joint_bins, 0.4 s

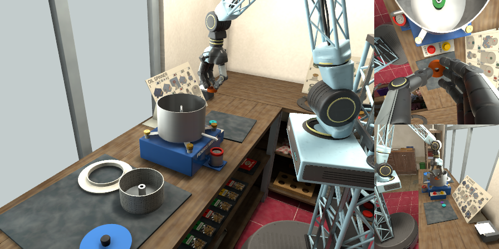R joints -11 14 -46 121 13 48 -8, 506 -261 299, 3 -2 -100, 82 -57 4, 23, tips 0 -21 174, 30 15 177, 0 25 178, -30 15 177. Torso joints 478. Base. Camera 375 1023 755, 17 -87 -46, -98 -20 1

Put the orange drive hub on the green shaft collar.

99 130 137 112 124 141 172 13 128 128 128 128 128 128 128 128 128 128 128 128 128 128 128 128
